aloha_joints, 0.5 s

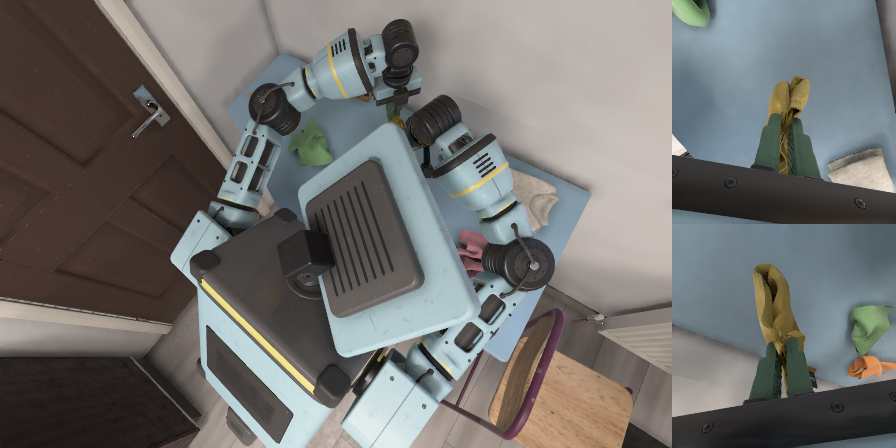R joints 133 10 -70 82 90 -90 19, 549 55 1059, 23 33 -92, -82 57 0, 7. L joints 143 19 -87 61 102 -107 -80, 612 148 1060, 1 1 -100, 83 -56 0, 9. Torso joints 323. Base. Camera 98 -170 1746, 23 32 -92, 63 -77 -10
[2.499, 0.326, -1.527, 1.063, 1.781, -1.870, -1.394, 0.08, 2.327, 0.167, -1.224, 1.427, 1.573, -1.579, 0.326, 0.07, 0.323, 0.000, 0.000, 0.000]

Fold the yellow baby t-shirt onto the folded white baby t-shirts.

[2.513, 0.498, -1.536, 1.233, 1.799, -1.873, -1.367, 0.07, 2.344, 0.029, -1.233, 1.340, 1.554, -1.564, 0.350, 0.06, 0.324, 0.011, -0.034, -0.033]
